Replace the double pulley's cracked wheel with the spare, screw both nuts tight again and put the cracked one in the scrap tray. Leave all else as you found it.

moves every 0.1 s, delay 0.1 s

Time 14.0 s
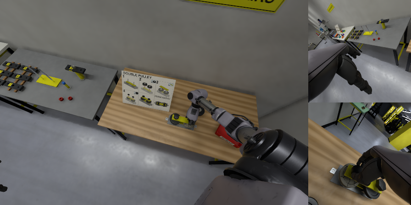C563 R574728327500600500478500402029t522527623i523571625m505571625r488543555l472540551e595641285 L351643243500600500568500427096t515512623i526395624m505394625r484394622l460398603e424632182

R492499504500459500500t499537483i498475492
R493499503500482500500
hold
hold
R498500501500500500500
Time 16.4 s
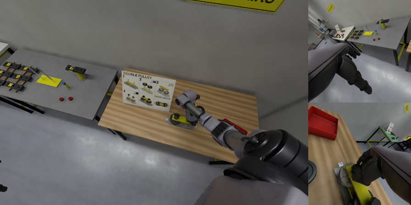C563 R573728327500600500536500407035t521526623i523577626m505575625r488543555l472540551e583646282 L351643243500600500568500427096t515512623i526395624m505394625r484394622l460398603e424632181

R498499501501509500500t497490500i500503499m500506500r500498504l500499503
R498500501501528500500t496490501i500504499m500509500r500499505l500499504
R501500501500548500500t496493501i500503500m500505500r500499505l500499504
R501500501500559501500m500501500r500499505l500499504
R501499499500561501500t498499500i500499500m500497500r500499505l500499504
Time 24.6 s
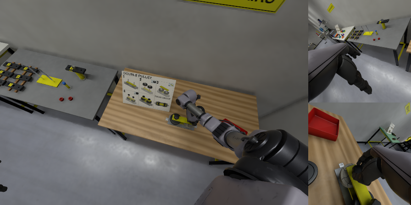C563 R574728327501600500537500407030t520528623i523572625m505574625r488543556l472540551e584646281 L351643243500600500568500427096t515512623i526395624m505394625r484394622l460398603e424632181

R499500500500500500500
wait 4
R496500500500501500500t500517495i499490498m500490497
R492500501500502501500t500502500i500499500m500499500
R492500501t500499500i500501500m500501500
hold
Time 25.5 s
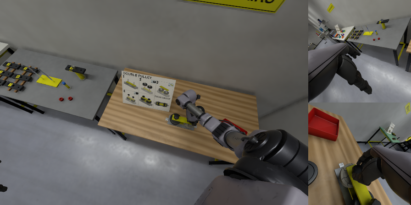C563 R574728327501600500536500407031t521528623i523574626m505575625r488543556l472540551e584646281 L351643243500600500568500427096t515512623i526395624m505394625r484394622l460398603e424632181

Rt499499500i500499500m500499500
R497500501500502500500t499499500m500500499
R498500501500504500500t500495500i500500499m500504500
R498500501500510500500t497489501i500503500m500508500r500498504l500498504
R499500500500529500500t496490501i500503499m500506500r500497506l500499504
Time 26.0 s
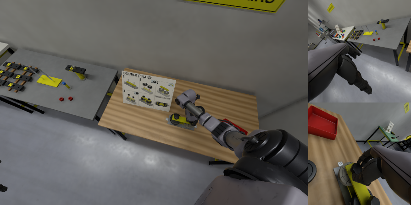C563 R572728327500600500534500406038t520525623i523579626m505577625r488543556l472540551e583646282 L351643243500600500568500427096t515512623i526395624m505394625r484394622l460398603e424632181

R500500500500548500500m500502500r500497507l500499505
R502500500500559500500t498497500m500498500r500499506l500499505
R501499500499560501500t498498500i500499500m500497500r500500504
R501499499499561501500i500498501m500497500l500499503
R501499500500561501500r500500501
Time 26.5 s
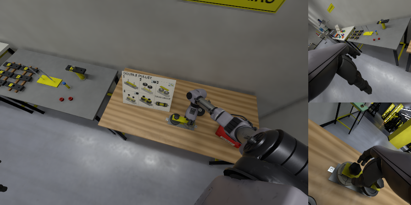C563 R572728328501600501456501410051t516515624i524581625m505581625r489540565l473538558e599639285 L351643243500600500568500427096t515512623i526395624m505394625r484394622l460398603e424632181

R501500499500562502500
R501499499500561502500i500499500
R501499499500556501500
R501500498500552501500
R500501499501545501500
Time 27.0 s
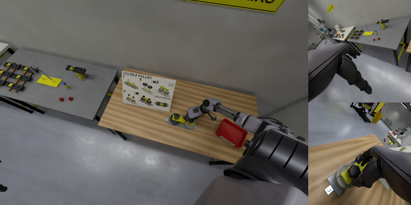C563 R572728328502600500400502496050t515514624i523579626m505579625r489540566l473537559e622627276 L351643243500600500568500427096t515512623i526395624m505394625r484394622l460398603e424632181

R499500499501540501500
R499499499501535501500
R499500499501534501500
R499500499501534501500t501502500
R499500499501535500500
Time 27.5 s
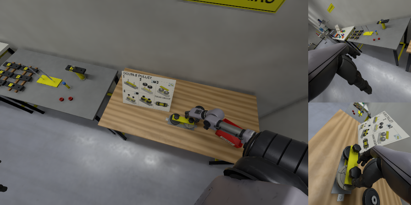C563 R572728328500600499421501562051t514513624i523579626m505579625r489540566l473537559e624629259 L351643243500600500568500427096t515512623i526395624m505394625r484394622l460398603e424632181

R498501499501534500500
R498501500501536500500t501503500
R499501500501541500500
R500501500501547500500
R500500500501553500500
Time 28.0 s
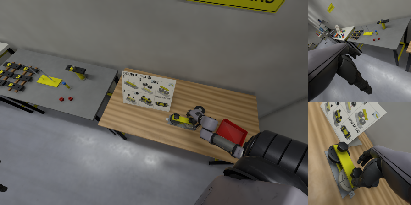C563 R572728327500600499475501597050t515514624i523579626m505579625r489540566l473537559e615637246 L351643243500600500568500427096t515512623i526395624m505394625r484394622l460398603e424632181

R499500501500558499500
R499500501500560499500t500499500
R500500500500562499500
R501500499500561499500
R500500500499562499500
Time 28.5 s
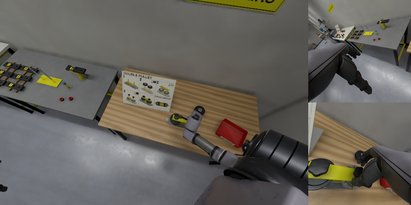C563 R572728328499600500570501572049t515515624i523579626m505579625r489540566l473537559e595648245 L351643243500600500568500427096t515512623i526395624m505394625r484394622l460398603e424632181

R499500500499561499500
R500500500499559498500
R500499499499540498500
R500499500499518499500m500498500
hold
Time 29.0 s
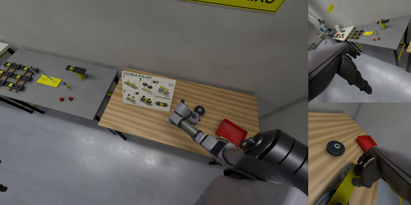C563 R572728328499600501598501481050t515515624i523579626m505581626r489540566l473537559e579652262 L351643243500600500568500427096t515512623i526395624m505394625r484394622l460398603e424632181

R500500499499501499500
Rm500498500
Rt500501500i500499500
Rt500504500i500495500m500499500
Rt500508500i499492500
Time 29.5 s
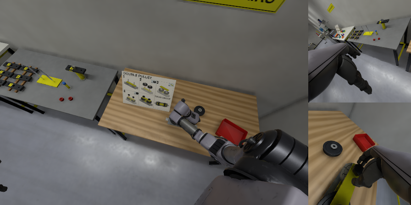C563 R572728327500600500597500477050t515515624i523579626m505580626r489540566l473537559e579652264 L351643243500600500568500427096t515512623i526395624m505394625r484394622l460398603e424632181

R500500500500499501500t500510500i500497500
R499500500500498501500t500506499i500496499m500495499l500500499
R499500500500494500500t501517495i499489497m500488497r500500498l500500498
R499500500500488500500t503530488i498481495m500481494r500500497l500500497
R498500501500472500500t503533486i498478495m500479493r500500497
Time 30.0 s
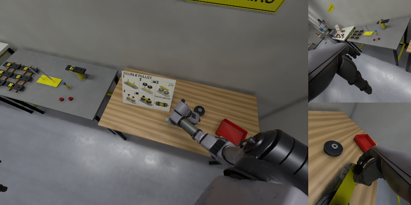C563 R572728327500600500598500481033t516528623i523575625m505577625r489540565l473537558e579652263 L351643243500600500568500427096t515512623i526395624m505394625r484394622l460398603e424632181

R498500501500454500500t504534485i498476494m500477493r500500497l500500498
R499500501500443501500i498475493m500476492r500500497l500500498
R499500501501440501500t506535484i498477493r500500497l500500498
R499500502501439501500i498479494m500479493r500501497l500500498
R499500503501439501500t507534485i499482495m500481493r500501497l500501498
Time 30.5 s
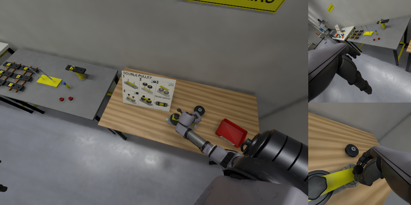C563 R572728327500600499583501556030t513527623i523571625m505574625r489540560l473537555e590650247 L351643243500600500568500427096t515512623i526395624m505394625r484394622l460398603e424632181

R499500504501441501500t507532487i499484496m500483494l500501498
R499500504502441501500t507531488i499487496m500486495r500501498l500501498
R499500504502446501500t506530489i499490497m500489496
R498499504501454501500t505530490m500491497r500501499l500501499
R498499505501458501500t503529490i499491498r500501499
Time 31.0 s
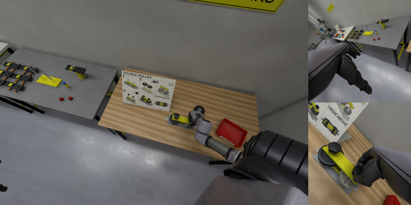C563 R572728326501600499492501600031t516524624i522568625m505570624r488542556l473539552e612639243 L351643243500600500568500427096t515512623i526395624m505394625r484394622l460398603e424632182

R497500506501462502500l500501499
R498500506501465502500l500501499
R497500506501466501500t501531489i499490497
R497500506501466501500t501533489i499486496m500488496
R497500506501465501500t501534488m500488495
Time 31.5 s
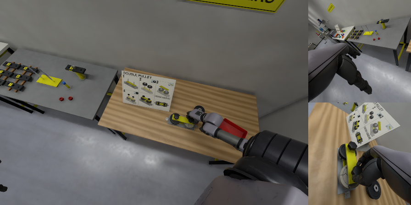C563 R573728326501600499432502573031t518523624i522568625m505569624r488543555l472540550e622631254 L351643243500600500568500427096t515512623i526395624m505394625r484394622l460398603e424632182

R497500506501465501500
R496500506501464502500
R496500506500459502500m500489496
R496499507500451502500
R495499507500445502500
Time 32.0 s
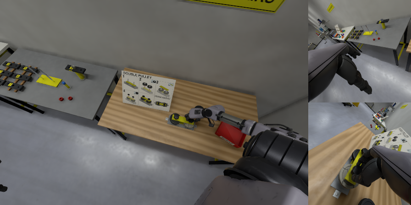C563 R573728326502600499401502516030t520523624i522568625m505568624r488543555l472540550e625625272 L351643243500600500568500427096t515512623i526395624m505394625r484394622l460398603e424632182

R495500507500441502500
R494500507500440502500t498532489i499486496m500489496
R493500506500440502500
R493500505500441501500
R492500505500440501500t497529490i499485496m500488496
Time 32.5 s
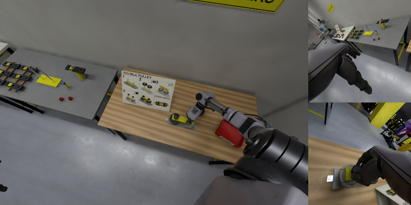C563 R574728326501600500436501423030t522525623i523571625m505570625r488543555l472540550e607635284 L351643243500600500568500427096t515512623i526395624m505394625r484394622l460398603e424632182

R492500504499441500500
R492500504500441500500t497526491
R492500503500456500500
R493500502500479500500
R493500502500494500500t497526490i499482495m500485494
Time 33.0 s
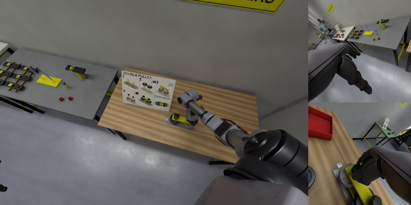C563 R573728327500600500531500405030t522528623i523573626m505573625r488543555l472540550e585646282 L351643243500600500568500427096t515512623i526395624m505394625r484394622l460398603e424632182

hold
R498500501t498528489i498481495m500484494
hold
hold
hold
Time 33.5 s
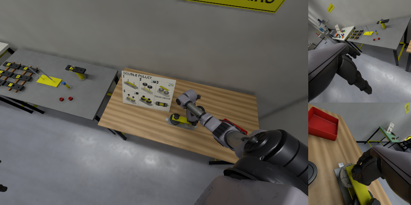C563 R574728327500600500536500407030t521528623i523573625m505573625r488543555l472540550e584646281 L351643243500600500568500427096t515512623i526395624m505394625r484394622l460398603e424632181

hold
R499500500
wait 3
R499500500
hold
hold
Rt501528489
Rt501522493i499486497m500488496
R496500501t500508498i500495499m500496499
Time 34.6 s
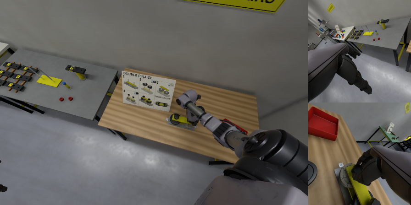C563 R574728327500600500536500407030t520528623i523573625m505573625r488543555l472540550e585646281 L351643243500600500568500427096t515512623i526395624m505394625r484394622l460398603e424632181

R493500501t499500500i500501500m500501500
R493500501t499499500
Rt499499500
R497500501500501500500t500499500i500498500m500500499
R498500501500502500500t500497500i500500499m500502500
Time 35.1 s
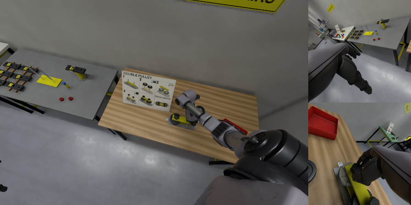C563 R572728327500600500536500407036t520526624i523577626m505575625r488543555l472540550e583646281 L351643243500600500568500427096t515512623i526395624m505394625r484394622l460398603e424632181

R498500501500503500500t498490501i500503500m500506500r500499503l500499503
R499500501500509500500t497490500i500504499m500506500r500499505l500499504
R500500501500528500500t496493501i500503500m500503500r500499506l500499504
R501500500500548500500t497497500m500499500r500499506l500499505
R502500500500558500500i500499500m500498500r500499505l500499504
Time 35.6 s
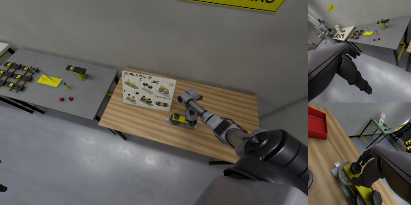C563 R572728328500600500509500400051t517516624i524582625m505581625r488541561l473539555e586645284 L351643243500600500568500427096t515512623i526395624m505394625r484394622l460398603e424632181

R501499499500561501500t499499500i500498500l500499504
R501499499500561501500i500497500m500499500r500499502
R501499499500561501500
R501500500500561502500
R500500500500559502500
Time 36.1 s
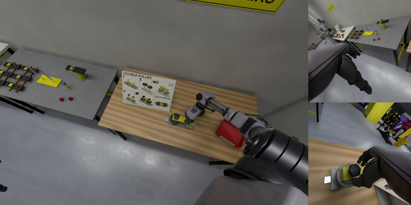C563 R572728328502600500415501447050t515514624i523579625m505579625r489540566l473538560e610634283 L351643243500600500568500427096t515512623i526395624m505394625r484394622l460398603e424632181

R501500499500555501500
R501500498501551501500
R501500499501545501500
R500500499501540501500
R499500499501536500500
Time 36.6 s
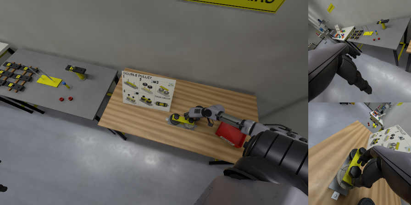C563 R572728328501600499407501535051t515514624i523579625m505579625r489540566l473538560e625626270 L351643243500600500568500427096t515512623i526395624m505394625r484394622l460398603e424632181

R498500498501534500500
R498500499502534500500
R499500500502533500500t500502500
R498500499502533500500
R499500499501536500500
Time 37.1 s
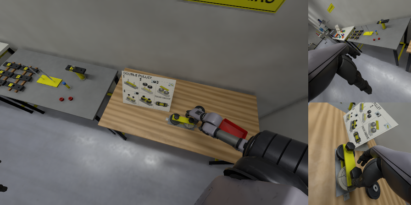C563 R572727328500600499444501583051t515513624i523579625m505579625r489540566l473538560e621633252 L351643243500600500568500427096t515512623i526395624m505394625r484394622l460398603e424632181

R499500499501541500500t501503500
R499501500501546500500
R499501500501552500500t501500500
R499500501501557499500t500499500
R500499501501560499500
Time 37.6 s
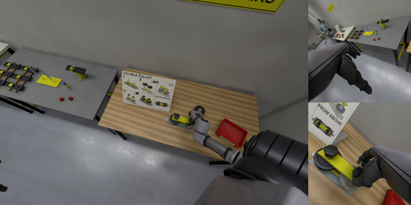C563 R572728327499600499522501597049t515515624i523579625m505579625r489540566l473538560e608641243 L351643243500600500568500427096t515512623i526395624m505394625r484394622l460398603e424632181

R500499500500561499500
R500500499499560499500
R499500500499560498500
R499500500499560498500
R499499500499560499500
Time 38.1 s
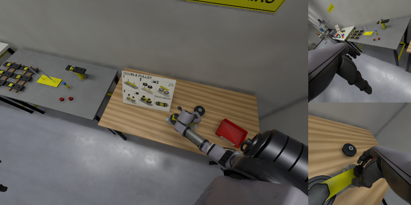C563 R572728327499600501597501524050t515515624i523579625m505579625r489540566l473538560e586651251 L351643243500600500568500427096t515512623i526395624m505394625r484394622l460398603e424632181

R500499499499541499500
R500499500
R500500498499504499500m500498500
Rm500498500
Rm500498500
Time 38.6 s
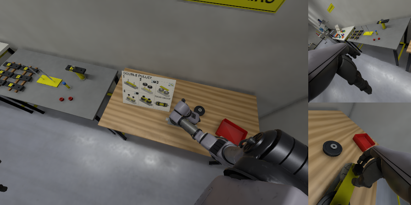C563 R572728327500600500597500477050t515515624i523579625m505580626r489540566l473538560e579652263 L351643243500600500568500427096t515512623i526395624m505394625r484394622l460398603e424632181

Rt500501500i500499500
Rt500505500i500496500m500499500
R500500501500499500500t500508500i499492500
Rt500510500i500499500
R499500500500498500500t500506499i500497500m500495499l500500499
R499500500500494500500t501517495i499490498m500488497r500500498l500500498
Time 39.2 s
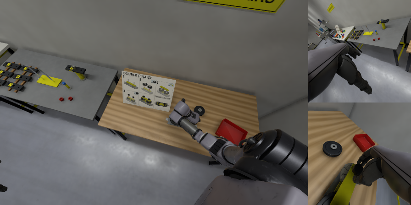C563 R572728327500600500597500478040t515523624i523577626m505579626r489540566l473538560e579652263 L351643243500600500568500427096t515512623i526395624m505394625r484394622l460398603e424632181

R499500500500488500500t503530488i499481496m500481494r500500497l500500497
R499500501500472501500t504533486i498479495m500479493r500500497
R498500501500453501500t504535484i498477494m500477492r500500497l500500498
R499500501500443500500i498476493m500476491r500500497l500500498
R499500501501440500500i498477494m500476492r500500497l500500498
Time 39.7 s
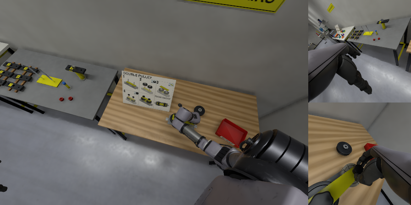C563 R572728327500600499596500528030t514529623i523573625m505575625r489540562l473538556e583652255 L351643243500600500568500427096t515512623i526395624m505394625r484394622l460398603e424632181

R500500502501441501500t506536483i498479494m500477492r500500497l500500498
R500500502501440501500t507535484i499482495m500479493r500501497l500501498
R499500503501440501500t507534486i499485496m500482494l500501498
R499500504501441501500t507533487i499487497m500485495r500501498l500501498
R499500504501446501500t507532488i499489497m500487495r500501499
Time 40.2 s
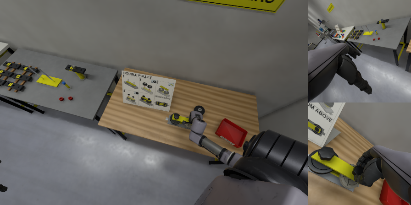C563 R572728326501600499521501598030t513525624i522569625m505572625r488541557l473539553e604643242 L351643243500600500568500427096t515512623i526395624m505394625r484394622l460398603e424632182

R499500505501453501500t506531489i499491497m500489496r500501499l500501499
R498500505501458501500t504530490i499491498m500490497r500502499
R498500505501463502500t503529490i499492498m500491497l500501499
R498500506501465502500t502529490
R497500506501466501500
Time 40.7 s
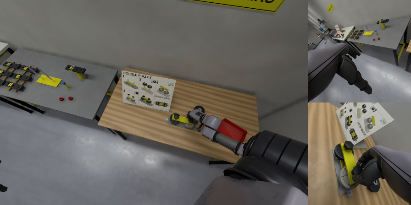C563 R573727326501600499445502583031t518524624i522569625m505570624r488543556l472540551e619634249 L351643243500600500568500427096t515512623i526395624m505394625r484394622l460398603e424632182

R497500506501466501500t501532489i499487496m500488495
R497500506501466501500t500534488i499486496m500487495
R496500506500466501500t500535487i499485496m500487495
R496500506500464501500
R496499506500457502500
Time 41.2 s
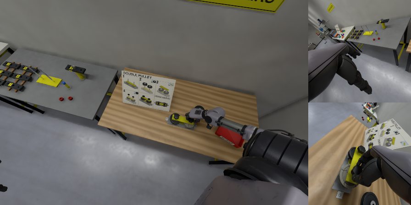C563 R573728326502600499407502536030t519523624i522569625m505569624r488543556l472540551e626626265 L351643243500600500568500427096t515512623i526395624m505394625r484394622l460398603e424632182

R495499506500450502500
R495500507500445502500
R494499507500443502500
R494499506499441502500t499533488i499486496
R493500506499439501500
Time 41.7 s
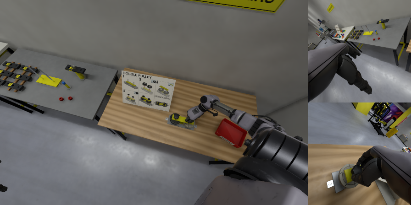C563 R574727326501600501416501446030t520524624i523570625m505569624r488543556l472540551e616630281 L351643243500600500568500427096t515512623i526395624m505394625r484394622l460398603e424632182

R492500505499440501500
R492500505499440501500
R492500504500440500500
R492500503500440500500
R492499502499458500500t498531488i498481495
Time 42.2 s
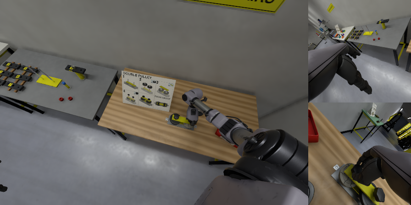C563 R574727327500600501509501400030t521527623i523573625m505572625r488543556l472540551e591643284 L351643243500600500568500427096t515512623i526395624m505394625r484394622l460398603e424632181

R492499502499481500500
R493500501t498531487m500482493
hold
R498500500500500500500
Rt498530488
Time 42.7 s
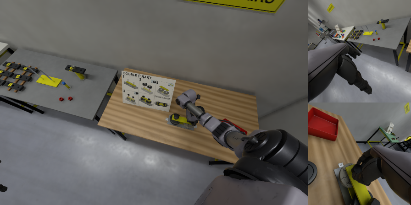C563 R573727327501600500536500407030t521528623i523574625m505573625r488543556l472540551e584646281 L351643243500600500568500427096t515512623i526395624m505394625r484394622l460398603e424632181

hold
hold
hold
R499500500500500500500
hold
hold
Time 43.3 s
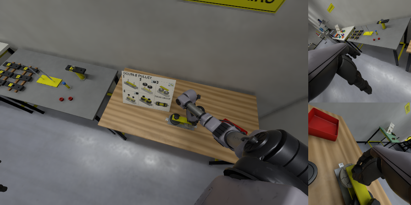C563 R574727327501600500536500407030t520528623i523573625m505573625r488543556l472540551e584646281 L351643243500600500568500427096t515512623i526395624m505394625r484394622l460398603e424632181

hold
R499500500t501531488
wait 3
R496500500t501522492i499486497m500487496
R493500501500501501500t500507498i500496499m500496499
R493500501t500499500i500501500m500501500
hold
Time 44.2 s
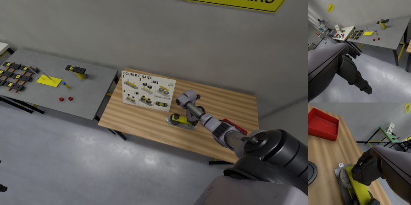C563 R573727327501600500536500407031t520528623i523574626m505574625r488543556l472540551e584646281 L351643243500600500568500427096t515512623i526395624m505394625r484394622l460398603e424632181

Rt499499500i500499500
R497500500500502500500t499499500i500498500m500500499
R498500501500504500500t499496500i500500499m500502500
R499500501500509500500t498490501i500503500m500507500r500499503l500499503
R500500501500528500500t497490500i500504499r500499505l501498505
